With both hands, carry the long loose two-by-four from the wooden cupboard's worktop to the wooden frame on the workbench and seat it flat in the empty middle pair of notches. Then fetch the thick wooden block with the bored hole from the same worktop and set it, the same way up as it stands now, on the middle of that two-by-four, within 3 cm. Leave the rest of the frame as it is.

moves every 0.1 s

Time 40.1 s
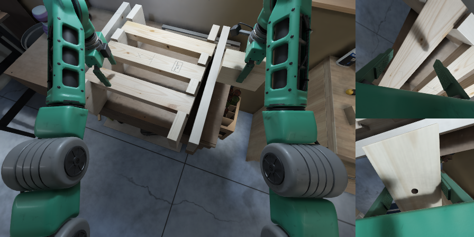C569 R559608343500600500530500596089e557573253 L427618348500600500501500600104e433573255

B525561494
B524559494
B524558493
B523556493
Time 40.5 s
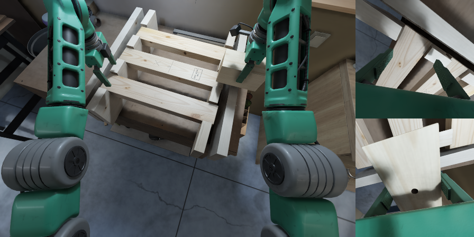C568 R559608343500600500530500596089e557573253 L427618348500600500501500600104e433573255

B522554494
B520552494
B520549494
B519547495
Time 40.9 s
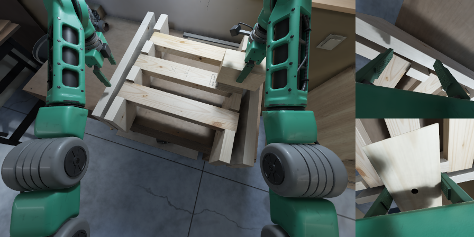C569 R559608343500600500530500596089e555573254 L427618348500600500501500600104e431573257

R500497501 B518544495
B517542495
B516540496
B514537496
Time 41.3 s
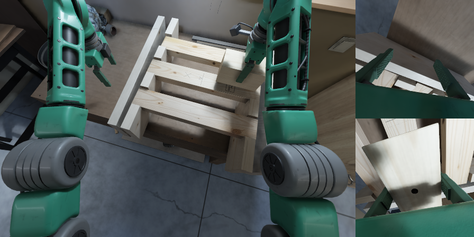C568 R559608343500600500530500596089e557573253 L427618348500600500501500600104e433573255

B513534496
B513531496
B512528497
B510525497
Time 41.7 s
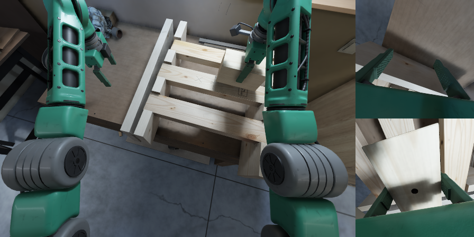C568 R559608343500600500530500596089e557573252 L427618348500600500501500600104e433573255

B508522498
B507519498
B507516498
B506513498
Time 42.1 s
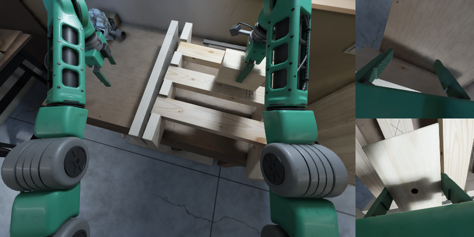C569 R559608343500600500530500596089e557573253 L427618348500600500501500600104e433573255

B504510499
B502506500
B501503500
hold
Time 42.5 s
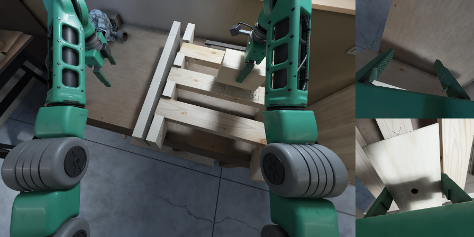C568 R559608343500600500530500596089e557573253 L427618348500600500501500600104e433573255

hold
R499499500
R495502499
R489507497500499500500
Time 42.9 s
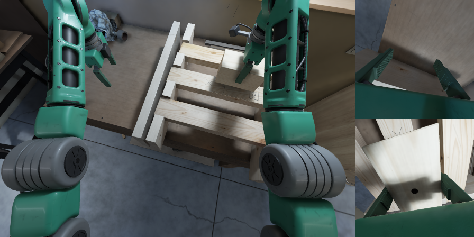C568 R558609342500600500529500596089e557573252 L427618348500600500501500600104e433573255

R482513494500498500500
R478517493500498500500
R483517495
R491515498
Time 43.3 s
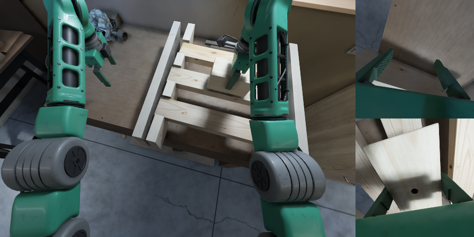C569 R550616340500600500527500596089e554579250 L427618348500600500501500600104e433573255

R498511500
R499508500
hold
R500500500
hold
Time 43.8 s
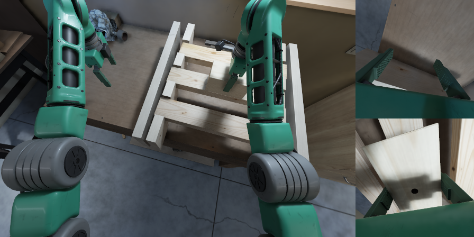C568 R550619340500600500528500596089e554582249 L427618348500600500501500600104e433573255

hold
R500502500500500500515
hold
hold
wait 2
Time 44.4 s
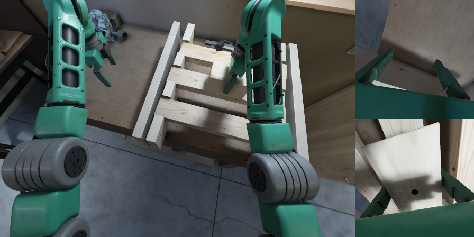C568 R550619340500600500528500596101e553583249 L427618348500600500501500600104e433574255

hold
R500495500
R500487500
R500474500
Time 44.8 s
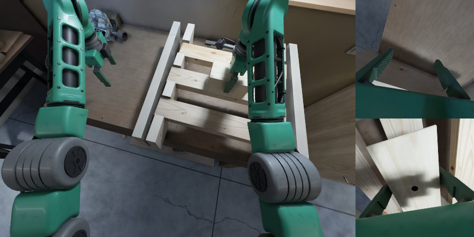C568 R550616340500600500527500596104e553581249 L427618348500600500501500600104e433573255

R500462500
R500453501
R500451501
R500457500
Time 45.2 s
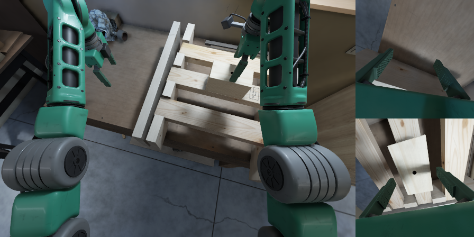C568 R550600340500600500528500596104e553569251 L427618348500600500501500600104e433574255

R500468499
R500481499
hold
hold
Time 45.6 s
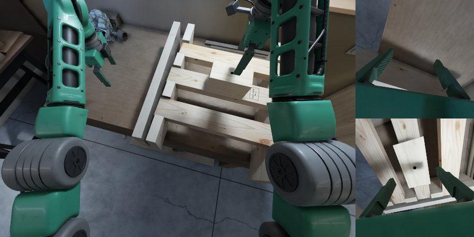C568 R550590340500600500528500596104e553561252 L427618348500600500501500600104e433574255

hold
hold
hold
hold
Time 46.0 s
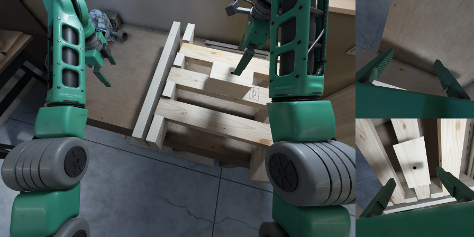C568 R550591340500600500528500596104e553562252 L427618348500600500501500600104e433573255

hold
hold
hold
hold
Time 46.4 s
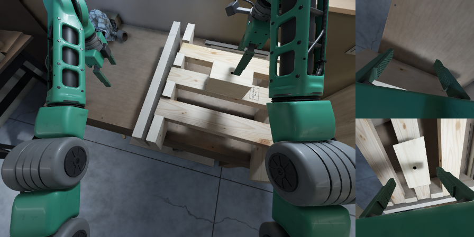C568 R550591340500600500528500596104e553562252 L427618348500600500501500600104e433573255

done
